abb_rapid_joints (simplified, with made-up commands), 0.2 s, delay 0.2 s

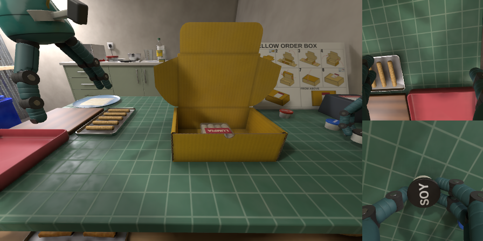R joints 57 82 -44 88 86 -81 -3, 490 -460 39, 1 0 -100, 92 39 1, 30, tips 0 -24 145, 12 24 147, -12 23 147. L joints 71 65 -35 118 84 -99 53, 454 198 149, 9 -13 -99, -98 18 -11, 126, tips 0 75 145, 12 -74 147, -12 -74 146. Torso joints 432. Base. Head 0 26. Camera 195 0 219, 90 0 -43, 0 -100 0
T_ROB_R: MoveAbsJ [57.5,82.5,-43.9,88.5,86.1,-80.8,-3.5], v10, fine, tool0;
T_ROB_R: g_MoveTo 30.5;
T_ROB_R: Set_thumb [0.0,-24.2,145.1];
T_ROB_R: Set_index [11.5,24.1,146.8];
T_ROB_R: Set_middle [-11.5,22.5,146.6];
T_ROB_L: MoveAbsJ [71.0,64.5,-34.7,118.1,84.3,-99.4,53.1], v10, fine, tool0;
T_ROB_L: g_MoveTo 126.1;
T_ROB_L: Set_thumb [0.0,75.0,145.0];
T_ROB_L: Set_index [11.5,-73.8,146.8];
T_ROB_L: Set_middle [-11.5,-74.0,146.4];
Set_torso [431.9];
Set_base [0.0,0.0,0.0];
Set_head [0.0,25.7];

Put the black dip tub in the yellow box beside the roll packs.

T_ROB_R: MoveAbsJ [64.3,83.1,-42.3,94.9,88.2,-89.2,7.4], v300, fine, tool0;
T_ROB_R: g_MoveTo 14.9;
T_ROB_R: Set_thumb [0.0,-14.5,142.6];
T_ROB_R: Set_index [11.5,13.8,143.9];
T_ROB_R: Set_middle [-11.5,15.7,145.1];
T_ROB_L: MoveAbsJ [70.9,64.5,-34.8,118.0,84.2,-99.3,53.0], v10, fine, tool0;
T_ROB_L: Set_thumb [0.0,75.7,145.7];
T_ROB_L: Set_index [11.5,-73.7,146.9];
T_ROB_L: Set_middle [-11.5,-73.9,146.5];
Set_head [0.1,25.7];
